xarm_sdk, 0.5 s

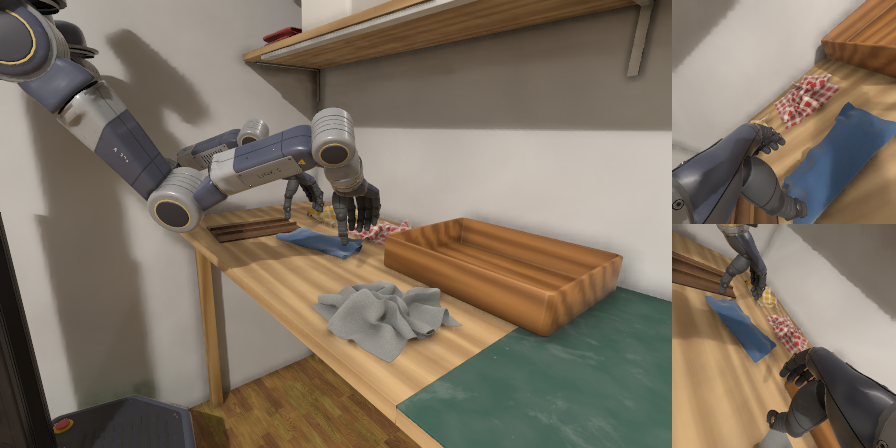R 570 -287 862, 11 10 -99, 72 68 14, 50, tips 15 14 124, 21 79 125, 4 79 125, -12 79 121, -27 81 109. L 584 -8 844, 7 1 -100, -99 -15 -7, 85, tips 15 3 124, 21 -97 125, 4 -97 126, -12 -97 122, -27 -98 105. Base. Camera 226 -893 1070, 44 86 -27, 89 -46 1
right.set_servo_cartesian([569.9, -286.7, 862.2, 171.8, 0.2, 133.4])
right.set_gripper_position(443)
right.move_thumb(15.0, 14.2, 124.3)
right.move_index(21.1, 79.3, 125.3)
right.move_middle(3.9, 79.3, 125.0)
right.move_ring(-12.4, 79.4, 121.3)
right.move_little(-27.2, 81.5, 108.9)
left.set_servo_cartesian([584.4, -8.0, 844.1, -175.8, 0.1, -81.4])
left.set_gripper_position(753)
left.move_thumb(15.1, 3.4, 124.3)
left.move_index(21.0, -96.6, 125.4)
left.move_middle(3.8, -96.6, 125.6)
left.move_ring(-12.4, -97.1, 122.0)
left.move_little(-27.4, -97.5, 105.5)
base.move(0.0, 0.0, 0.0)

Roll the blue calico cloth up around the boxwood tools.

right.set_gripper_position(444)
right.move_thumb(15.0, 14.1, 124.3)
right.move_middle(4.0, 79.3, 125.0)
right.move_ring(-12.3, 79.6, 121.4)
right.move_little(-27.5, 81.2, 108.9)
left.set_servo_cartesian([591.1, -49.7, 830.0, -177.8, 0.0, -72.8])
left.set_gripper_position(850)
left.move_thumb(15.1, 9.4, 124.3)
left.move_index(21.0, -102.6, 125.4)
left.move_middle(3.8, -103.0, 125.6)
left.move_ring(-12.4, -104.1, 122.0)
left.move_little(-28.4, -102.5, 103.5)
